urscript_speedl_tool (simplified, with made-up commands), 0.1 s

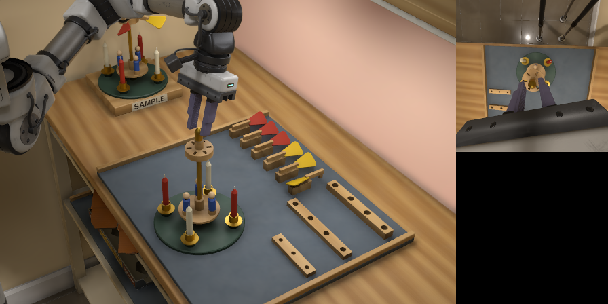R -42 705 1016, -17 96 -21, -74 2 68, 26. Base. Camera 973, 1 60 80, 100 -2 0

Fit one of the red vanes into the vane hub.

speedl(in_tool([-0.083, 0.036, -0.069, 0.05, -0.07, 0.10]), a=5)
rq_move(194)
set_base([0.000, 0.000, 0.00])
